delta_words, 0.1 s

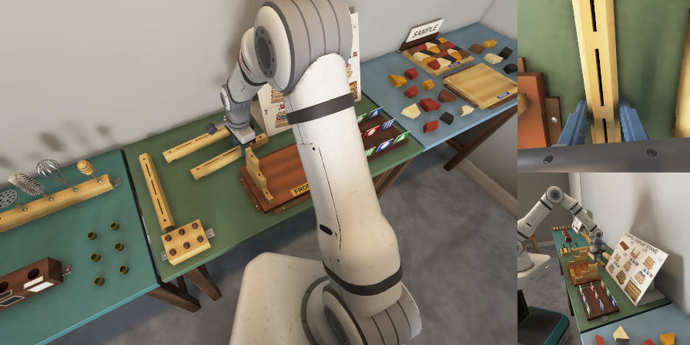R -59 659 528, 0 100 0, -56 0 83, 35. Camera 673, 0 83 55, 100 0 0

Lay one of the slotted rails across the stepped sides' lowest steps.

R up 11 close 34
